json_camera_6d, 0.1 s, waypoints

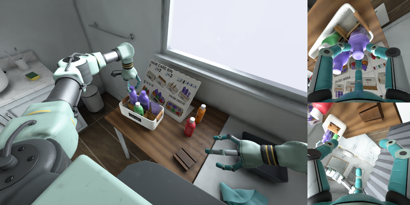R 251 199 515, -71 19 68, -39 70 -60, 105, tips 0 -60 147, 52 30 147, -52 30 146. L -144 -96 819, 0 69 72, -72 -50 48, 41, tips 0 29 146, 25 -15 146, -25 -14 146. Base. Head 30 46. Camera 723, 0 -69 -72
{"right": {"position": [0.251, 0.199, 0.515], "rotation": [0.591, 0.691, 0.416, -0.392, 0.697, -0.600], "gripper": 0.105, "thumb": [0.000, -0.060, 0.147], "index": [0.052, 0.030, 0.147], "middle": [-0.052, 0.030, 0.146]}, "left": {"position": [-0.144, -0.096, 0.819], "rotation": [-0.696, 0.520, -0.495, -0.718, -0.500, 0.484], "gripper": 0.041, "thumb": [0.000, 0.029, 0.146], "index": [0.025, -0.015, 0.146], "middle": [-0.025, -0.014, 0.146]}, "base": [0.000, 0.000, 0.000], "head": [0.526, 0.799]}

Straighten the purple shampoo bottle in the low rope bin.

{"right": {"position": [0.251, 0.199, 0.515], "rotation": [0.598, 0.689, 0.409, -0.391, 0.696, -0.602], "gripper": 0.106, "thumb": [0.000, -0.061, 0.147], "index": [0.052, 0.031, 0.146], "middle": [-0.052, 0.031, 0.146]}, "left": {"position": [-0.143, -0.092, 0.824], "rotation": [-0.696, 0.522, -0.494, -0.718, -0.500, 0.484], "gripper": 0.042, "thumb": [0.000, 0.029, 0.146], "index": [0.025, -0.014, 0.146], "middle": [-0.025, -0.015, 0.147]}, "base": [0.000, -0.001, 0.000], "head": [0.514, 0.799]}
